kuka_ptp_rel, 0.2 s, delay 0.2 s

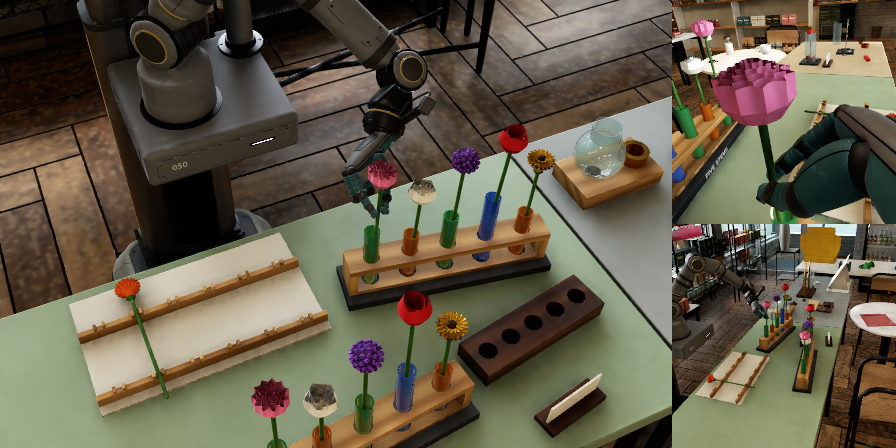R joints -40 29 4 101 112 -72 8, 511 180 189, 76 -2 -65, 0 -100 2, 0, tips 13 29 105, 14 46 106, 5 37 57. Torso joints 492. Base. Camera 1240 -207 1102, -60 26 -75, 40 92 0

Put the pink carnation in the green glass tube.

GRIP(9.1)
SET_thumb({thumb_x -0.1, thumb_y -1.4, thumb_z 0.0})
SET_index({index_x -0.5, index_y 2.7, index_z 0.0})
SET_middle({middle_x 0.0, middle_y -0.5, middle_z 1.6})
